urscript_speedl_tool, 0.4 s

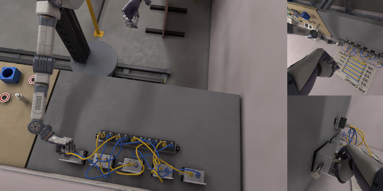R -387 1125 129, 26 43 -86, 96 -1 29, 0, tips 15 38 103, 19 57 109, 6 46 62, -10 43 56, -22 42 51. L -49 852 730, 28 -4 -96, 82 -50 26, 0, tips 12 -51 120, 19 -46 124, 3 -52 125, -13 -51 122, -28 -53 109. Base. Camera 1184, -1 92 38, 100 1 0

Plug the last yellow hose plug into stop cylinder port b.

speedl(in_tool([-0.025, 0.006, -0.009, 0.00, 0.00, 0.00]), a=5) # right
rq_move(255) # right
set_thumb([-0.006, -0.052, 0.030]) # right
set_index([-0.011, 0.056, 0.031]) # right
set_middle([0.000, -0.001, 0.016]) # right
set_ring([0.000, -0.006, 0.014]) # right
set_little([0.001, -0.003, 0.012]) # right
speedl(in_tool([0.000, 0.000, 0.000, 0.00, 0.00, 0.00]), a=5) # left
rq_move(254) # left
set_thumb([0.000, 0.000, 0.000]) # left
set_index([0.000, 0.000, 0.000]) # left
set_middle([0.000, 0.000, 0.000]) # left
set_ring([0.000, 0.000, 0.000]) # left
set_little([0.000, 0.000, 0.000]) # left
set_base([0.000, 0.000, 0.000])
